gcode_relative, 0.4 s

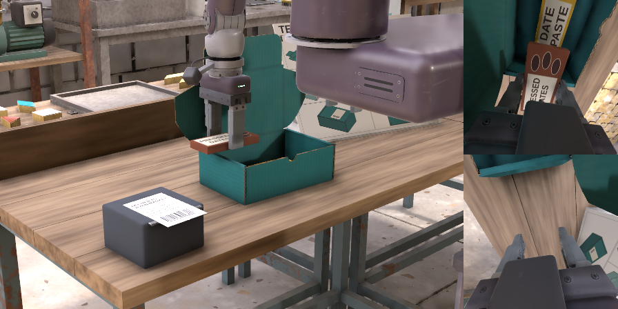R 447 -223 127, 0 0 -100, 100 4 0, 60. L 437 98 111, -1 1 -100, -100 -4 1, 55. Base. Camera -592 832 493, 77 -56 -31, -59 -81 0

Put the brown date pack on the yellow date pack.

T1 G91 G1 X-0.1 Y-0.6 Z-0.1
T2 G91 G1 X-2.3 Y-79.0 Z-18.5 A-0.1 B0.1 C-2.0 S51.6
